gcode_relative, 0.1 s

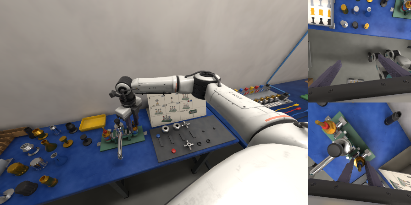R 509 -120 101, 0 0 -100, 47 -88 0, 39. L 320 360 311, 0 0 -100, 0 -100 0, 128. Base. Head -30 40. Camera 144 -42 572, 66 -38 -64, -50 -87 0

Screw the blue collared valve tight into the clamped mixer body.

T1 G91 G1 X0.0 Y0.0 Z0.0 A0.0 B0.0 C0.0 S19.6
